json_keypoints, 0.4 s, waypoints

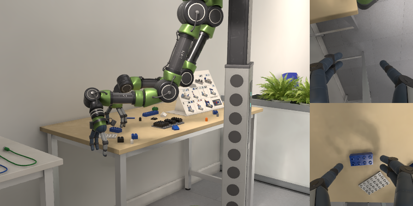R 526 110 828, 0 0 -100, -95 30 0, 87, tips 0 -53 145, 12 51 146, -12 51 146. L 427 510 802, 0 0 -100, -77 64 0, 88, tips 0 53 145, 12 -52 146, -12 -52 146. Base. Camera -321 2029 1310, 30 -94 -17, -95 -31 0
{"right": {"points": [525.8, 110.1, 947.9, 576.7, 94.0, 827.9, 474.8, 126.4, 828.0], "thumb": [0.0, -52.6, 145.5], "index": [11.5, 51.5, 146.5], "middle": [-11.5, 51.5, 146.4]}, "left": {"points": [426.8, 509.7, 921.6, 385.5, 544.2, 801.6, 468.1, 475.3, 801.6], "thumb": [0.0, 53.0, 145.4], "index": [11.5, -51.7, 146.4], "middle": [-11.5, -51.7, 146.4]}, "base": [0.0, 0.0, 0.000]}

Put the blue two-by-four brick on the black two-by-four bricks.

{"right": {"points": [525.5, 110.0, 924.6, 569.3, 96.3, 804.5, 481.7, 124.2, 804.6], "thumb": [0.0, -44.4, 145.5], "index": [11.5, 43.4, 146.4], "middle": [-11.5, 43.4, 146.4]}, "left": {"points": [427.0, 509.9, 921.4, 385.3, 544.6, 801.4, 468.5, 475.2, 801.3], "thumb": [0.0, 53.3, 144.9], "index": [11.5, -51.8, 146.3], "middle": [-11.5, -51.8, 146.4]}, "base": [0.1, 0.0, 0.000]}
